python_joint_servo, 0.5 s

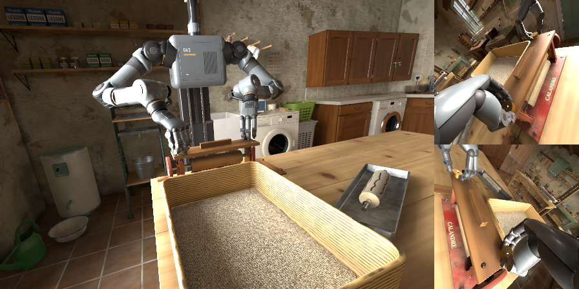R joints 6 54 -27 120 47 -58 6, 507 -212 972, -2 -1 -100, 81 59 -2, 19, tips 13 29 123, 25 64 124, 6 67 125, -14 58 121. L joints 15 45 -51 126 18 -65 36, 460 67 972, 0 0 -100, -85 52 0, 20, tips 18 -28 123, 25 -65 125, 6 -63 125, -13 -57 121. Torso joints 798. Base. Camera 1149 -297 1163, -91 31 -28, 34 94 -6
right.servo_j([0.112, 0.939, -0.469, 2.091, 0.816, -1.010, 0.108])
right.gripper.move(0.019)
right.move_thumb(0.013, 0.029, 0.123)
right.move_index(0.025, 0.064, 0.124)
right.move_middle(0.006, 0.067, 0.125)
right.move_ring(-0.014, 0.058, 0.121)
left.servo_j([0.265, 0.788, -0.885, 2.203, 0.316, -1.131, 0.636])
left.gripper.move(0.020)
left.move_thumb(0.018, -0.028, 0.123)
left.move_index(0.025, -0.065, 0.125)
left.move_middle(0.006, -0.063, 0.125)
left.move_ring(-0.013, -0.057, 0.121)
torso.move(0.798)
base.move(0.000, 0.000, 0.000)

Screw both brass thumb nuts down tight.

right.servo_j([0.036, 0.747, -0.493, 2.131, 0.272, -1.217, 0.688])
right.gripper.move(0.004)
right.move_thumb(0.023, 0.060, 0.109)
right.move_index(0.023, 0.044, 0.117)
right.move_middle(0.006, 0.051, 0.119)
left.servo_j([0.460, 0.955, -0.923, 2.162, 0.903, -0.918, 0.019])
left.gripper.move(0.003)
left.move_thumb(0.020, -0.057, 0.112)
left.move_index(0.023, -0.041, 0.116)
left.move_middle(0.006, -0.054, 0.121)
left.move_ring(-0.014, -0.057, 0.121)
